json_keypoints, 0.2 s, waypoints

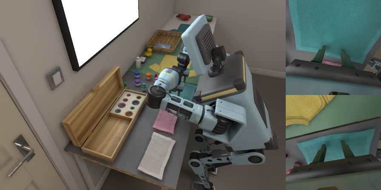R 372 -253 28, 0 0 -100, -100 0 0, 48. L 376 -66 28, 0 -1 -100, -100 -1 0, 48. Base. Camera 204 959 899, 29 -71 -64, -93 -36 -2
{"right": {"points": [372.8, -253.5, 148.1, 406.4, -253.3, 28.0, 338.4, -253.4, 28.2]}, "left": {"points": [376.2, -65.1, 148.0, 342.2, -66.7, 28.0, 410.2, -65.7, 28.0]}, "base": [0.0, 0.0, 0.000]}

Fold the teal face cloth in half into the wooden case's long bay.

{"right": {"points": [372.0, -252.6, 139.1, 405.9, -252.4, 19.0, 337.9, -252.5, 19.1]}, "left": {"points": [377.5, -64.4, 139.0, 343.1, -66.2, 19.1, 411.1, -65.3, 18.8]}, "base": [0.0, 0.5, 0.001]}
